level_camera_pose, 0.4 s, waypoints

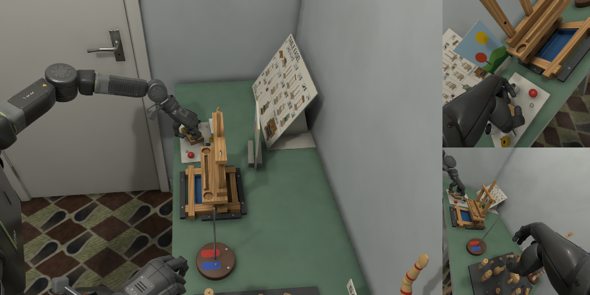R -108 711 331, 28 91 32, 60 -42 68, 46, tips 15 16 124, 24 77 125, 6 77 125, -10 40 66, -21 39 59. L -130 959 1009, 0 100 1, -97 0 26, 11, tips 17 -28 106, 17 -66 108, 7 -43 74, -10 -40 66, -22 -39 60. Base. Camera 1021, 0 71 71, 100 0 0
R473678333528591532560458568046t500500500i500500500m500500500r500500500l500500500 L468740502500600501403500526011t500500500i500500500m500500500r500500500l500500500 B500500500

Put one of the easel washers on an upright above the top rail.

L467747500500600500402500521011
